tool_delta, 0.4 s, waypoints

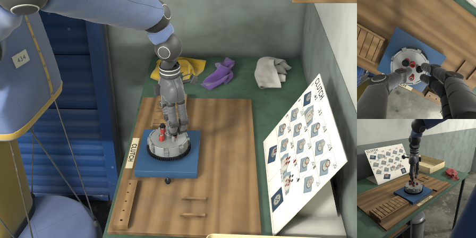R -42 867 1262, 1 100 0, 37 0 -93, 19, tips 0 -21 177, 15 20 178, -15 20 178. Base. Camera 1805, -2 56 83, 100 3 0

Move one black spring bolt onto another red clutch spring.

R501500499500499593499t500500500i500500500m500501500 B500500500
